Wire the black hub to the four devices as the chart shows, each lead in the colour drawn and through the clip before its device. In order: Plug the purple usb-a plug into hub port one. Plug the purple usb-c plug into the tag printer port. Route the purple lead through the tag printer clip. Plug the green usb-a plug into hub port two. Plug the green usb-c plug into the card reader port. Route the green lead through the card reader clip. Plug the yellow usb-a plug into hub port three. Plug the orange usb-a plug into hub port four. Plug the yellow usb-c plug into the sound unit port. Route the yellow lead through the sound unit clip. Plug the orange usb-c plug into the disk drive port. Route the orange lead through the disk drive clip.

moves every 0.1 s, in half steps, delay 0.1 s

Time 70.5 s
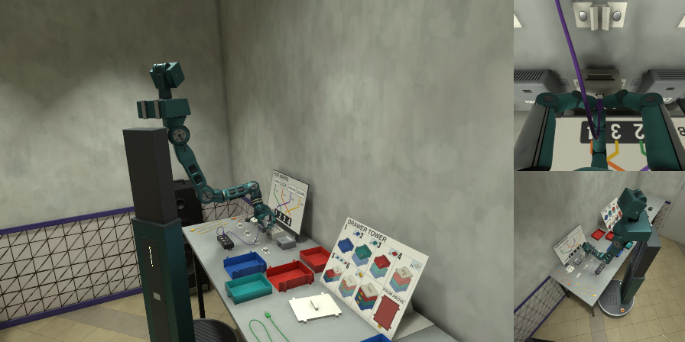C513 R507692710539590516509479597006t500487637i512507637m494504632e424634696

Rt500502499i496500498
Ri496500498
Ri496500498
Ri496500498
Ri496500498
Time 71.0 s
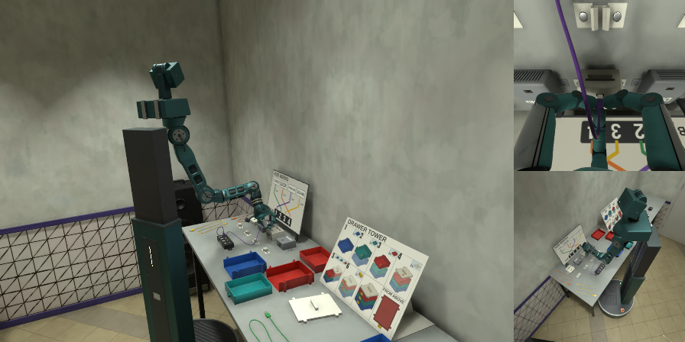C513 R507692710539590516509479597007t500487637i512507637m494504632e424634696

Ri495500498
R501500502499500503500t500503498i494498497m499501502
R507504503500498512500t500505497i491497495m501499500
R513510506501498521500t500506496i491497494m502499499
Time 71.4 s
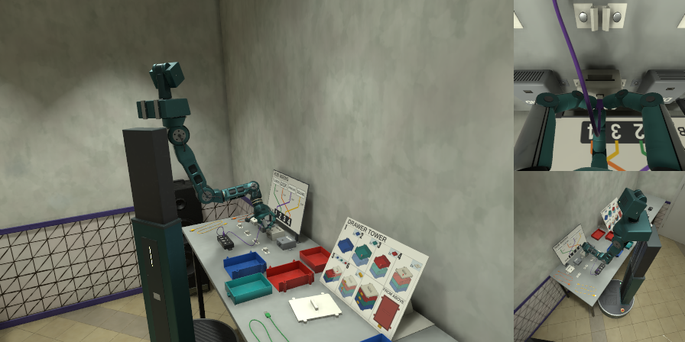C513 R507692710539591516509479597007t500487637i513507637m494504632e424634696

R517512508502498525500i491497494
R517512508502498525500t500505497i492497495
R513508506501498516500i492497495
R508506505i492497495
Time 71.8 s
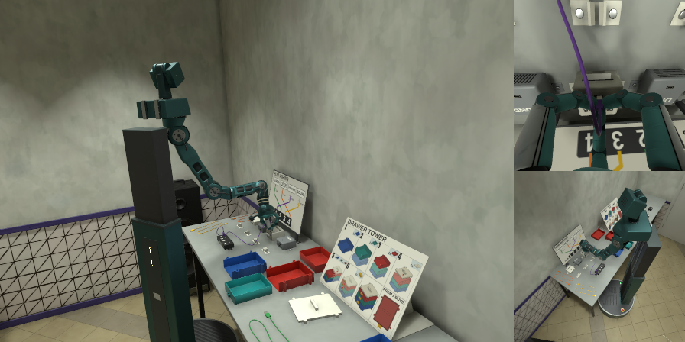C513 R510695712523596518511479597005t500487637i512507637m495503632e436629699

R502506503i492497495
R502504503i492497495
R504504502t500506497i491497494
R507504503i490496494m502499499
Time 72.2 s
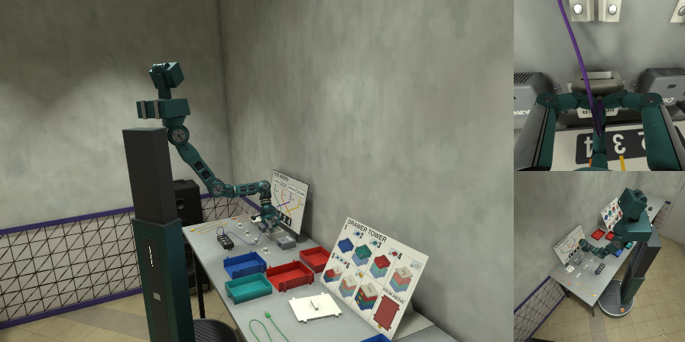C513 R511696712520596518511480597005t500487637i512507637m495503632e439627700

R508504505i490496494
R507504503t500506496i490496494
R506504501i490496494
R504504499t500506497i491497495
